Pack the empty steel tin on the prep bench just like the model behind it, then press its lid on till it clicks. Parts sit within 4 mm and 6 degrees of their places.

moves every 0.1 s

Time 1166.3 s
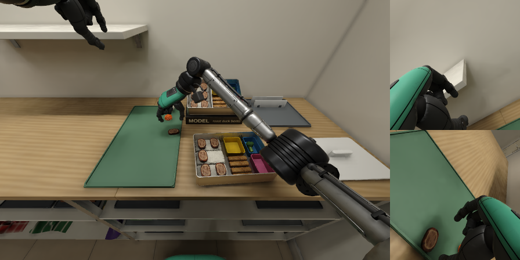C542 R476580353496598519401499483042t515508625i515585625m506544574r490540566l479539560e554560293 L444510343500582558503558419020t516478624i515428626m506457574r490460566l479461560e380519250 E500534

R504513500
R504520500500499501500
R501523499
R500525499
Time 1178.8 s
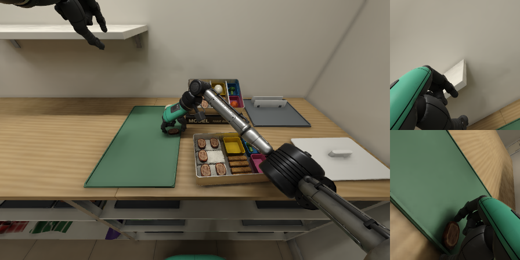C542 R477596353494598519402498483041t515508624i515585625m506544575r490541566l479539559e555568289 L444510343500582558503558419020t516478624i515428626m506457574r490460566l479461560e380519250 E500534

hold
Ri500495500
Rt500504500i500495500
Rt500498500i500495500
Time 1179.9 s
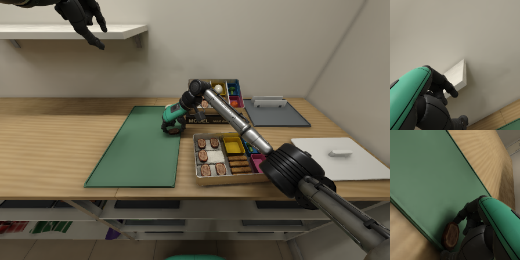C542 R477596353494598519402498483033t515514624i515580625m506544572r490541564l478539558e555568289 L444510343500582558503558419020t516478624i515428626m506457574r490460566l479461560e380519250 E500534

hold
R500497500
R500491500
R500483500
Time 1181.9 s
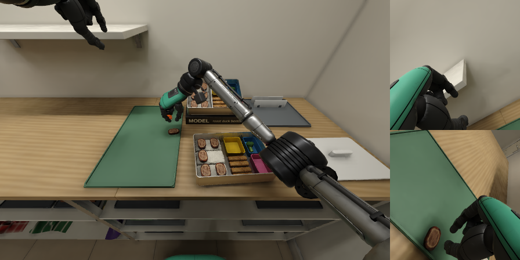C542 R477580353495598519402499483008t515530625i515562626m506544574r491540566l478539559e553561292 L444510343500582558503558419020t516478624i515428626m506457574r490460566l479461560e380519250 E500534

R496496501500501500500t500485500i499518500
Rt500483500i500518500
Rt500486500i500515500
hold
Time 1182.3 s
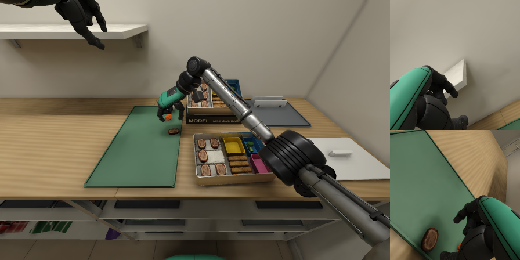C542 R476580353496598519401499484037t515511625i515583626m506544574r491540566l478539559e553561292 L444510343500582558503558419020t516478624i515428626m506457574r490460566l479461560e380519250 E500534

hold
hold
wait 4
R500501500
R502506500
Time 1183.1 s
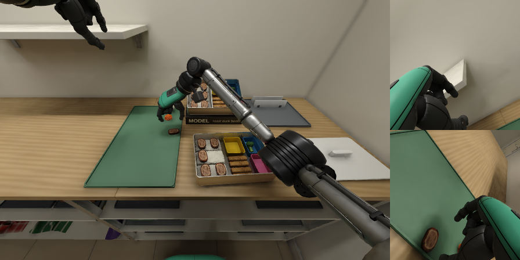C542 R476580353496598519401499484041t515509625i515586626m506544574r491540566l478539559e553561292 L444510343500582558503558419020t516478624i515428626m506457574r490460566l479461560e380519250 E500534

R504512500500499501500
R504519500
R502522500
R500525500
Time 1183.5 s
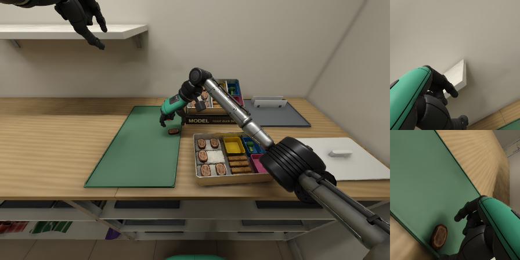C542 R477588353495598519402498483041t515509625i515586626m506544574r491540566l478539559e554564291 L444510343500582558503558419020t516478624i515428626m506457574r490460566l479461560e380519250 E500534

R500524500
R500519499
R500513499
R500507500
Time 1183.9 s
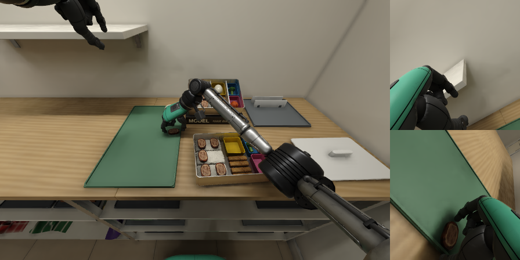C542 R477596353495598519402498483041t515509625i515585626m506544574r491540566l478539559e554568289 L444510343500582558503558419020t516478624i515428626m506457574r490460566l479461560e380519250 E500534

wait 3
R500500500
Rt500502500i500499500
Rt500505500i500497500
hold
Ri500497500
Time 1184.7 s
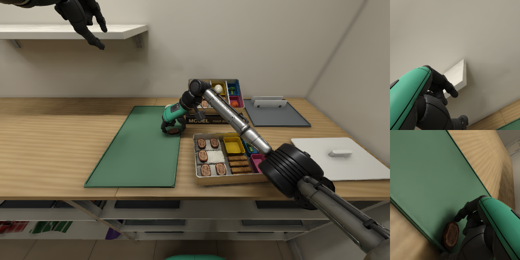C542 R477596353494598519402498483037t515512625i515585626m506544574r491540566l478539559e554568289 L444510343500582558503558419020t516478624i515428626m506457574r490460566l479461560e380519250 E500534

Rt500503500i500497500
Ri500496500
hold
Rt501498500i501496500
Ri501496500
Ri500496500
Ri500496500
Ri500495500
Ri501495500
Ri501494500
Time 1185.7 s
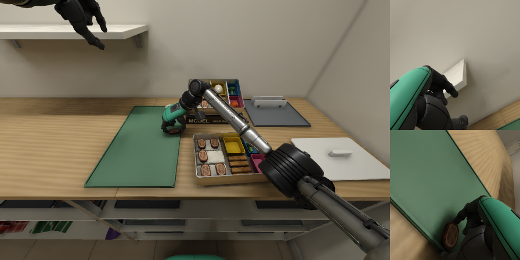C542 R477596353494598519402498483035t515512625i515579626m506544574r491540566l478539559e554568289 L444510343500582558503558419020t516478624i515428626m506457574r490460566l479461560e380519250 E500534

hold
Rt500502500i501497500
Rm500500498r500500499l501500499
Rt500503500
Rm500500498r500500498
Ri500496499l500500499
Rm500500499
hold
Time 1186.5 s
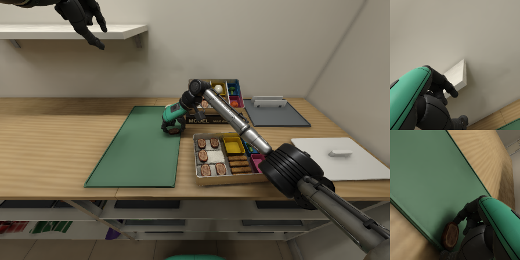C542 R477596353494598519402498483033t515514625i515579625m506544572r491540564l479539558e554568289 L444510343500582558503558419020t516478624i515428626m506457574r490460566l479461560e380519250 E500534

hold
R501494500
R501487500
R500478500
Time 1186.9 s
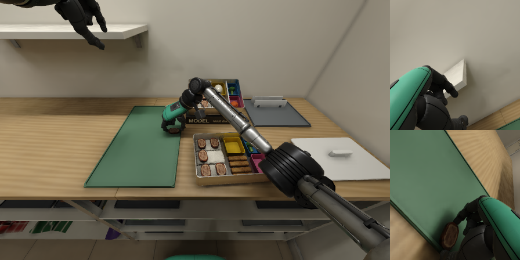C542 R477593353495598519402498483031t515515625i515578625m506544572r491540564l479539558e554567290 L444510343500582558503558419020t516478624i515428626m506457574r490460566l479461560e380519250 E500534

R500472500500500499500
R499475500t500502499i501498500
hold
R500497499t500503500i500498501m500500503r499500502l500500502
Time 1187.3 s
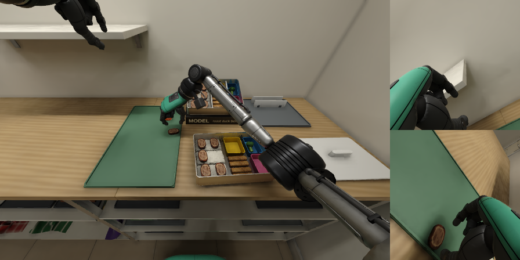C542 R477585353496598519401499483028t516516624i516575625m506544572r491540564l479539558e553563291 L444510343500581558503558419020t516478624i515428626m506457574r490460566l479461560e380519250 E500534

Rt499504500i499497500
Rt499504500i499496500
Rt500504500i500495500r500500501
Rt500504500i500495500
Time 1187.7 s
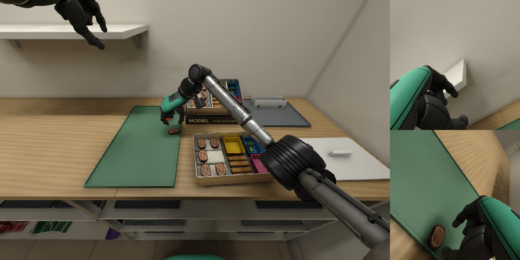C542 R477585353495598519402499483022t515520624i515571625m506544574r490540566l479539560e553563291 L444510343500582558503558419020t516478624i515428626m506457574r490460566l479461560e380519250 E500534

Rt500504500i500495500
Rt500504500i500495500
Rt500504500i500495500
R500498500t500504500i500495500
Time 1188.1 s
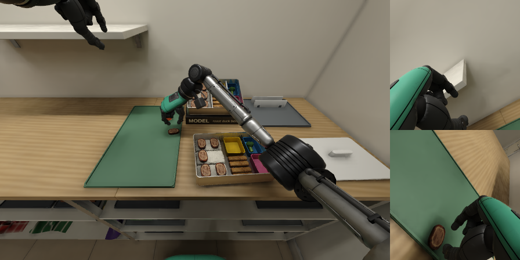C542 R477585353495598519402499483015t515525624i515565625m506544574r490540566l479539560e553563291 L444510343500582558503558419020t516478624i515428626m506457574r490460566l479461560e380519250 E500534

R500494500t500504500i501495500
R500490500t500504500i501495500
R500487499t500504500i501495500
R499488499t500496500i499509500
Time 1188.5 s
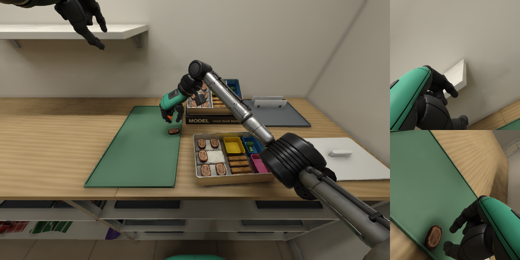C542 R477582353495598519402499483007t515530624i516559626m506544574r490540566l479539560e553562292 L444510343500582558503558419020t516478624i515428626m506457574r490460566l479461560e380519250 E500534

R497493500500499500500t500489500i499516500
R496498501500498500500t500484500i499521500
Rt500483500i500519500
hold
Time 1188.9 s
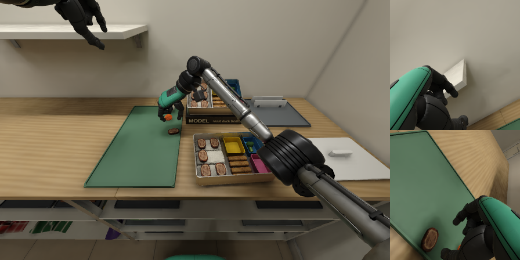C542 R476580353495598519402499481032t515515624i515580626m506544575r490540566l479539560e552560292 L444510343500582558503558419020t516478624i515428626m506457574r490460566l479461560e380519250 E500534

R500500500
hold
hold
hold
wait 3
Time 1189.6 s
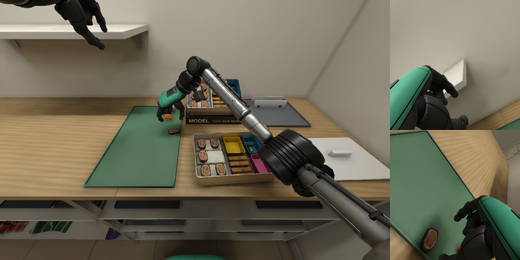C542 R476580353495598519402499481041t515509624i515585626m506544575r490540566l479539560e552560292 L444510343500582558503558419020t516478624i515428626m506457574r490460566l479461560e380519250 E500534

R503506499
R504513499500500501500
R504520499
R502522500
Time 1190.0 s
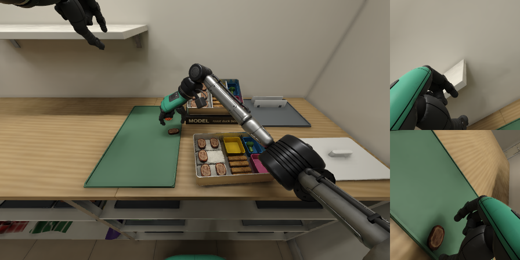C542 R477586353494598519402498481041t515509624i515586626m506544575r490540566l479539560e553563291 L444510343500582558503558419020t516478624i515428626m506457574r490460566l479461560e380519250 E500534

R500525500
R499524500
R500520499
R500513500
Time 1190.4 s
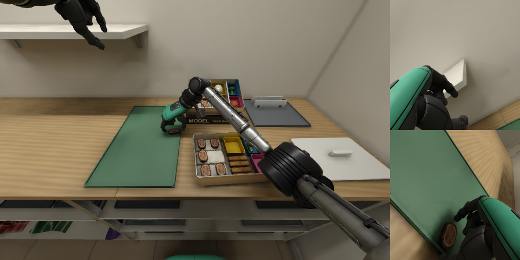C542 R477595353494598519402498481041t515509624i515586626m506544575r490540566l479539560e553567290 L444510343500582558503558419020t516478624i515428626m506457574r490460566l479461560e380519250 E500534

R501506500
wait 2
Ri500499500
Rt500504500i500498500
Rt500506500i500496500
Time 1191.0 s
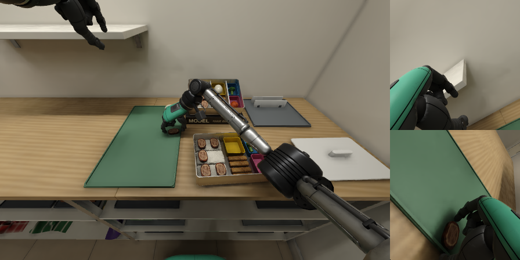C542 R477596353494598519402498481040t515510624i515586626m506544575r490540566l479539560e554568289 L444510343500582558503558419020t516478624i515428626m506457574r490460566l479461560e380519250 E500534

R500500500t500505500
Rt500504500i500496500
Rt500503500i500496500
Ri500495500
Rt500498500
Ri500495500
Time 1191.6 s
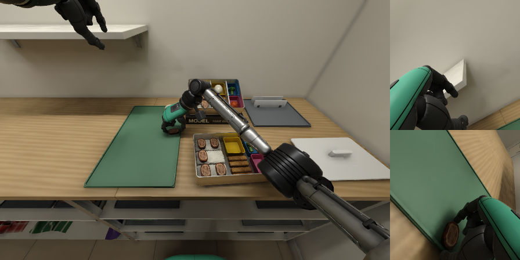C542 R477596353494598519402498481034t515514624i515581626m506544575r490540566l479539560e553568289 L444510343500582558503558419020t516478624i515428626m506457574r490460566l479461560e380519250 E500534

Ri500495500
hold
Ri501495500
Rt500502500i501497500
Rm500500498r500500499l500500499
Rt500503500r500500498l500500498
Rm500500498
Rm500500498
Rr500500499
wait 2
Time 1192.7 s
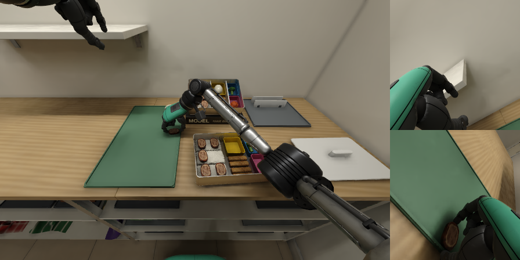C542 R477596353494598519402498481033t515514624i515579626m506544571r490540564l478539558e553568289 L444510343500582558503558419020t516478624i515428626m506457574r490460566l479461560e380519250 E500534

R500495500
R500488500
R500478500
R500472499500500499500t500502500i500497500
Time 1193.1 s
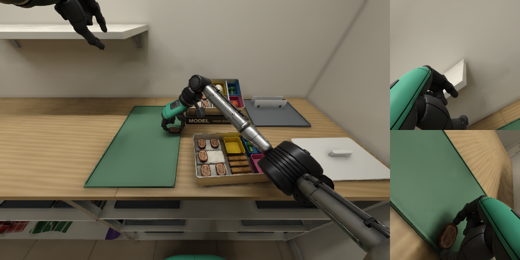C542 R477591353494598519402498481030t515515624i515577626m506544571r490540563l478539558e553566290 L444510343500582558503558419020t516478624i515428626m506457574r490460566l479461560e380519250 E500534

R500476499i500497500
R500487500t500502500
R500497500t500503500i500496500m500500503r500500503l501500502
Rt500505500i500494500
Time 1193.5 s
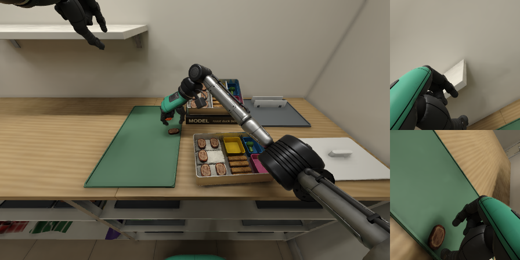C542 R477585353495598519402499481027t515517624i515574626m506544572r490540564l478539558e553563291 L444510343500582558503558419020t516478624i515428626m506457574r490460566l479461560e380519250 E500534

R500500500i500494500r500500502
Rt500505500i500494500m500500501
R500499500t500504500i500494500
Rt500504500i500494500
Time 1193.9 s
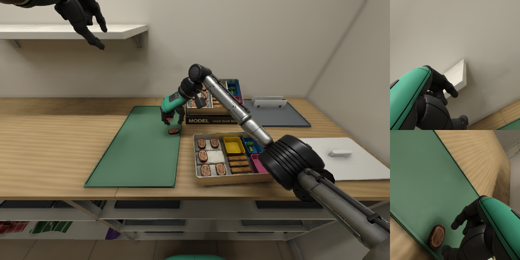C542 R477585353495598519402499481017t515523624i515566626m506544574r490540566l479539560e553563291 L444510343500582558503558419020t516478624i515428626m506457574r490460566l479461560e380519250 E500534

Rt500505500i500494500
R500499500t499505500i500494500
R500496500t500505500i501493500
R500492499t500505500i501493500
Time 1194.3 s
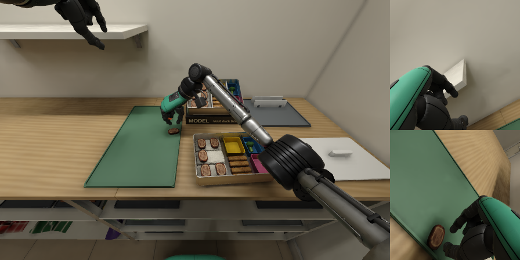C542 R477584353495598519402499481008t515528625i516559626m506544574r490540566l479539560e553563291 L444510343500582558503558419020t516478624i515428626m506457574r490460566l479461560e380519250 E500534

R500488499t500505500i501493500
R500487500t500501500i500501500
R498491500500501500500t500494500i499514499
R496496501t500487500i498523500
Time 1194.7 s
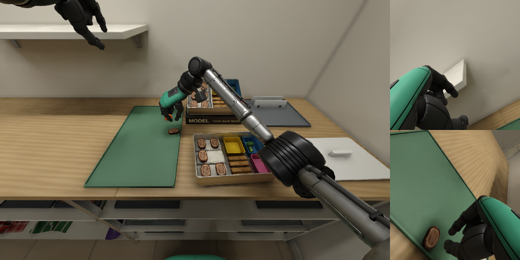C542 R477580353495598519402499481005t515531625i516557626m506544574r490540566l479539560e552561292 L444510343500582558503558419020t516478624i515428626m506457574r490460566l479461560e380519250 E500534

Rt500483500i499522500
Rt500482500i500519500
Ri500511499
hold
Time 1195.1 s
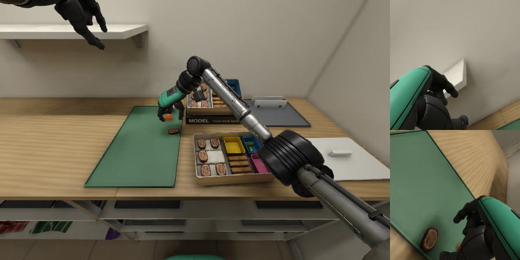C542 R476580354495598519402499482038t515511625i515583626m506544574r490540566l479539560e551560292 L444510343500582558503558419020t516478624i515428626m506457574r490460566l479461560e380519250 E500534

hold
hold
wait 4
R501506499
R503513499500500501500
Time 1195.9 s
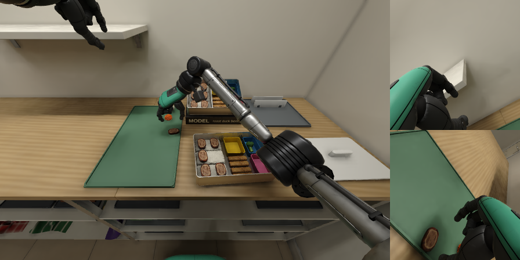C542 R476581354495598519402499482041t515508625i515585625m506544574r490540566l479539560e552561292 L444510343500582558503558419020t516478624i515428626m506457574r490460566l479461560e380519250 E500534

R503520499
R502522500
R500524500
R500524500
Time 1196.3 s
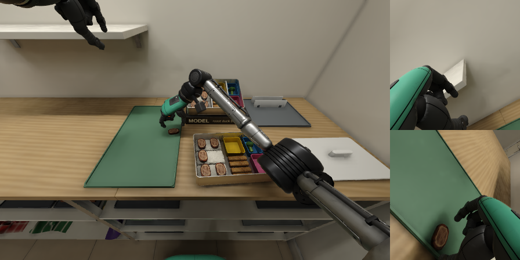C542 R477590353494598519402498482041t515508625i515585625m506544574r490540566l479539560e553566290 L444510343500582558503558419020t516478624i515428626m506457574r490460566l479461560e380519250 E500534

R500520499
R500513500
R500506500
hold
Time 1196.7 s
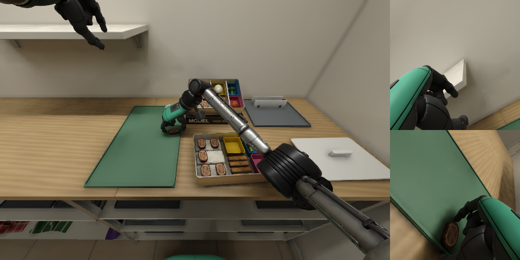C542 R477596354494598519402498482041t515508625i515585625m506544574r490540566l479539560e553568289 L444510343500582558503558419020t516478624i515428626m506457574r490460566l479461560e380519250 E500534

hold
hold
Rt500505500i500494501
Ri500494500
Rt500506500i500495500
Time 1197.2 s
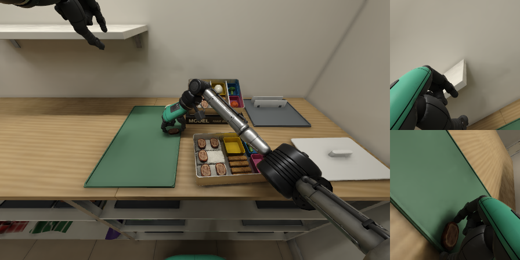C542 R477596353494598519402498482035t515512625i515581625m506544574r490540566l479539560e553568289 L444510343500582558503558419020t516478624i515428626m506457574r490460566l479461560e380519250 E500534

Ri500496500
Rt500498500i500495500
hold
Ri500495500
Rt500503500i501498500m500500499r500500499l500500499
Rm500500498r500500498
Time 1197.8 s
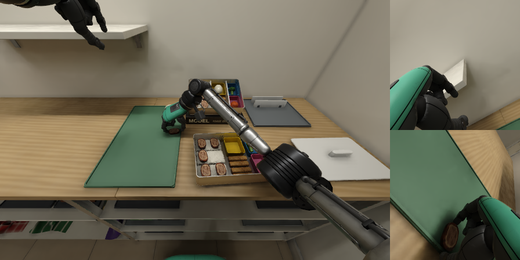C542 R477596353494598519402498482034t515512625i515578626m506544574r490540566l479539559e553568289 L444510343500582558503558419020t516478624i515428626m506457574r490460566l479461560e380519250 E500534

Ri501498500l500500498
Rm500500498
hold
Rr500501499
hold
Ri500497500
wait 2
R500495500t500502500
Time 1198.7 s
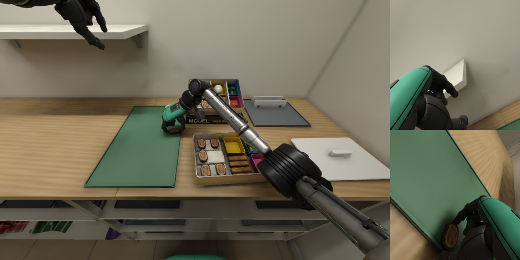C542 R477596353494598519402498482033t515513625i515578626m507544571r490541563l479539558e553568289 L444510343500582558503558419020t516478624i515428626m506457574r490460566l479461560e380519250 E500534

R500488500
R500478500i501497499
R500472500501500499500t500503499i501496499
R500476500
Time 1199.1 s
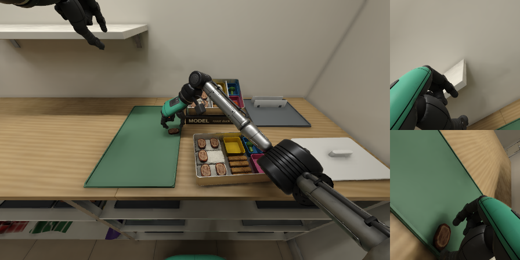C542 R477588353495598520402498482029t515516625i515575625m507544571r490541563l479539558e553565291 L444510343500582558503558419020t516478624i515428626m506457574r490460566l479461560e380519250 E500534

R500487499i500499500
Rt499502500i499499500m500500503r500499503l500500502
Rt499504501i499497501
hold
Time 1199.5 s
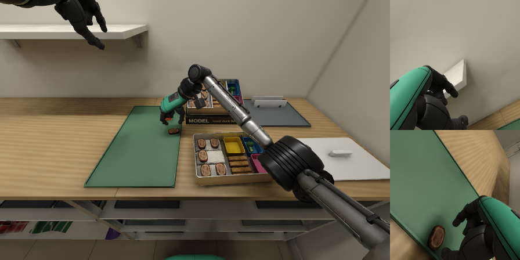C542 R477585353495598520402499482024t515519624i515573625m507544574r490540566l479539559e553564291 L444510343500582558503558419020t516478624i515428626m506457574r490460566l479461560e380519250 E500534

Rt500504500i500496500
Rt500505500i500494500
Rt500505500i500494500
Rt500505500i500495500
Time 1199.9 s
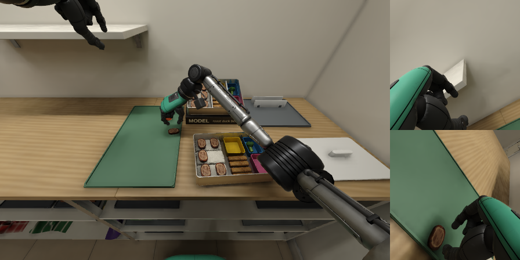C542 R477585353495598520402499482016t515525625i515567626m507544574r490540566l479539559e553564291 L444510343500582558503558419020t516478624i515428626m506457574r490460566l479461560e380519250 E500534

R500499500t500505500i500494500
R500495500t500505500i501494500
R500491500t500505500i501494500
R500488499t500505500i501494500
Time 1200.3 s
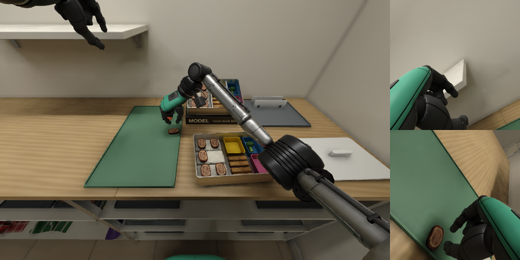C542 R477583353495598520402499482007t515530625i516560626m507544574r490540566l479539559e553563291 L444510343500582558503558419020t516478624i515428626m506457574r490460566l479461560e380519250 E500534

R499487499t500498500i499505500
R498491501500501500500t500491500i499512500
R497496502499502500500t500485500i499518500
R498500501499502500500t500482500i500519500
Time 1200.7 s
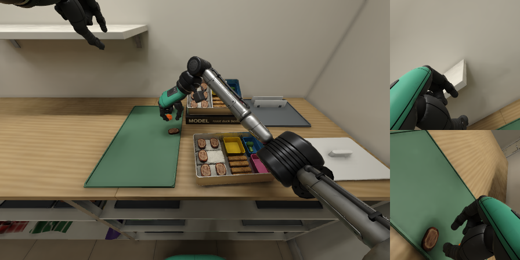C542 R476580354496598520401499483018t515524625i515569626m507544574r490540566l479539559e552561292 L444510343500582558503558419020t516478624i515428626m506457574r490460566l479461560e380519250 E500534

Rt500484500i500516500
Ri500510499
hold
hold
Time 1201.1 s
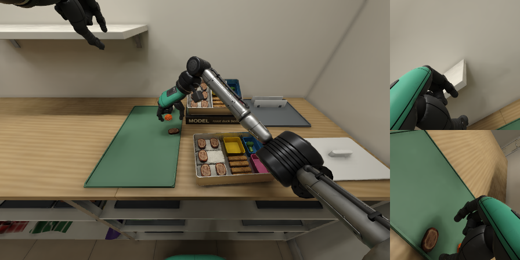C542 R476580354496598519401499484041t515509625i515585625m507544574r490540566l479539559e551561292 L444510343500582558503558419020t516478624i515428626m506457574r490460566l479461560e380519250 E500534

hold
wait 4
R502506500
R504513500500499501500
R504520500
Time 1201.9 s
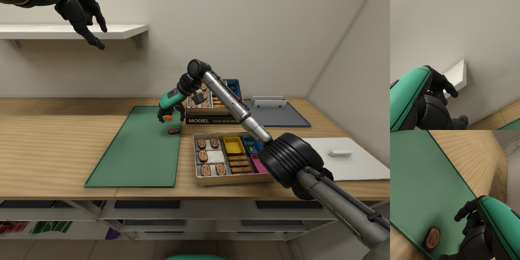C542 R477583354495598519401498484042t515508625i515585625m507544574r490540566l479539559e552563292 L444510343500582558503558419020t516478624i515428626m506457574r490460566l479461560e380519250 E500534

R502522500
R500524499
R499524499
R500519499
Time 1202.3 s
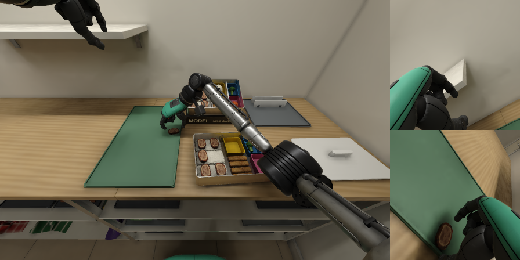C542 R477592354495598519401498483042t515508625i515585625m507544574r490540566l479539559e553567290 L444510343500582558503558419020t516478624i515428626m506457574r490460566l479461560e380519250 E500534

R500513500
R500506500
hold
hold
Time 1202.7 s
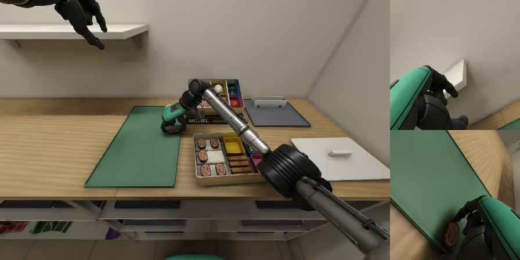C542 R477596354495598519401498483042t515508625i515585625m507544574r490540566l479539559e553568289 L444510343500582558503558419020t516478624i515428626m506457574r490460566l479461560e380519250 E500534

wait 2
R500500500
R500501500t500502500i500496501
Rt500505500i500494501
Ri500494500
Ri500496500
Rt500503500
Rt500498500i500495500
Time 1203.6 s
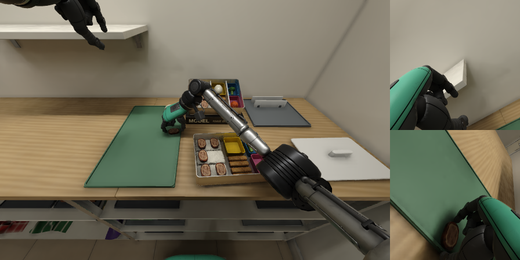C542 R477596354494598519401498483036t515513625i515583626m507544574r490540566l479539559e553569289 L444510343500582558503558419020t516478624i515428626m506457574r490460566l479461560e380519250 E500534

hold
hold
Ri501495500
hold
Ri501495500
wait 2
Ri500495500
Ri500495500
Ri500494500
hold
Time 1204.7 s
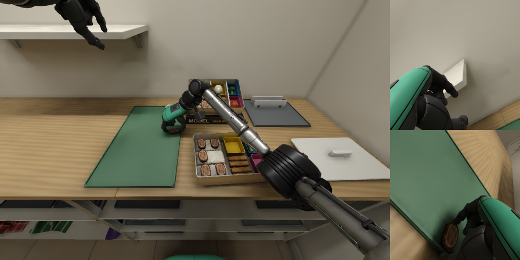C542 R477596354494598519401497483036t515510625i514578626m507544574r490540566l479539559e553569289 L444510343500582558503558419020t516478624i515428626m506457574r490460566l479461560e380519250 E500534

Ri501494500
Ri501493500
hold
Ri501497499
Rt500502500i501495499m500500499r500500499l500500499
Rm500500498r500501498
R502501500l501500498
Rm500500498
